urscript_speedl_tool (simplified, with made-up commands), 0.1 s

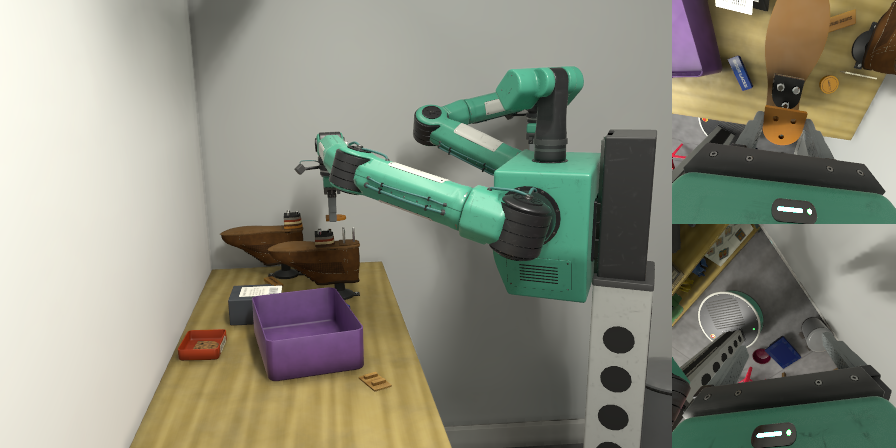R 624 328 2038, 0 100 0, 44 0 90, 110. L -26 437 1847, 0 100 0, -4 0 100, 57. Base. Camera 1469, -1 24 97, 100 4 0

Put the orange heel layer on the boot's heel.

right: speedl(in_tool([0.000, 0.000, 0.000, 0.00, 0.00, 0.00]), a=5)
right: rq_move(0)
left: speedl(in_tool([-0.109, -0.005, 0.045, 0.00, 0.00, 0.00]), a=5)
left: rq_move(146)
set_base([0.000, 0.000, 0.00])
